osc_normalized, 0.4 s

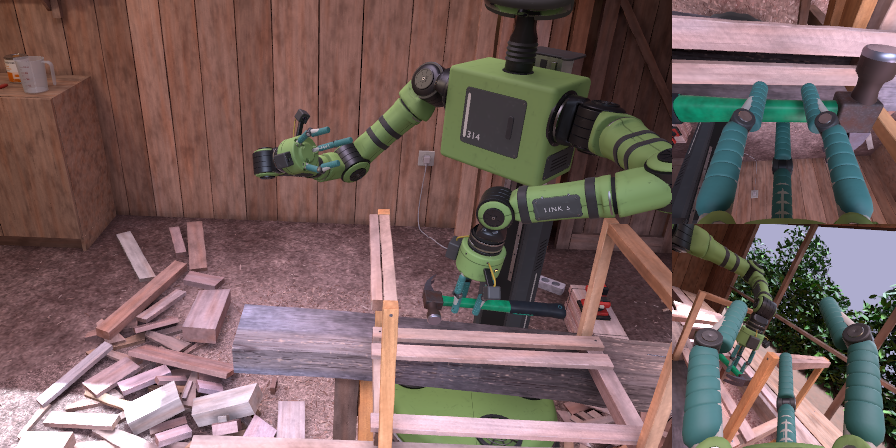R 447 -170 407, -17 89 42, 52 -29 81, 70. L 407 174 161, 0 -14 -99, 98 -22 3, 35. Camera 1226 660 833, -60 -64 -48, -74 68 2

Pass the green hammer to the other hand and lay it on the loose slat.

[0.000, 0.000, 0.000, 0.000, 0.000, 0.000, -0.37, 0.045, 0.077, -0.360, 0.155, 0.003, -0.049, 0.99]
